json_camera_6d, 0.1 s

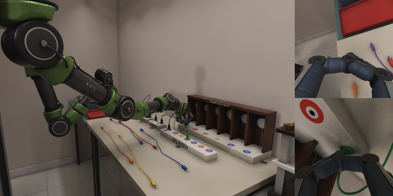R 238 153 1198, 30 69 65, -94 33 9, 0, tips 0 -8 144, 12 -22 97, -12 12 142. L -287 2 1273, -48 44 76, 87 33 36, 0, tips 0 11 145, 12 21 98, -12 -25 147. Base. Camera 419, 0 -98 -19
{"right": {"position": [0.238, 0.153, 1.198], "rotation": [0.157, 0.640, -0.752, -0.940, 0.330, 0.085], "gripper": 0.000, "thumb": [0.000, -0.008, 0.144], "index": [0.012, -0.022, 0.097], "middle": [-0.012, 0.012, 0.142]}, "left": {"position": [-0.287, 0.002, 1.273], "rotation": [0.093, -0.834, 0.543, 0.873, 0.331, 0.357], "gripper": 0.000, "thumb": [0.000, 0.011, 0.145], "index": [0.012, 0.021, 0.098], "middle": [-0.012, -0.025, 0.147]}, "base": [0.000, 0.000, 0.000]}

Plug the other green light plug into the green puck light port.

{"right": {"position": [0.239, 0.152, 1.197], "rotation": [0.155, 0.636, -0.756, -0.941, 0.329, 0.083], "gripper": 0.000, "thumb": [0.000, 0.007, 0.137], "index": [0.012, -0.022, 0.097], "middle": [-0.012, -0.011, 0.130]}, "left": {"position": [-0.286, 0.002, 1.274], "rotation": [0.094, -0.834, 0.543, 0.873, 0.331, 0.358], "gripper": 0.000, "thumb": [0.000, 0.011, 0.146], "index": [0.012, 0.022, 0.098], "middle": [-0.012, -0.025, 0.147]}, "base": [0.000, 0.000, 0.000]}
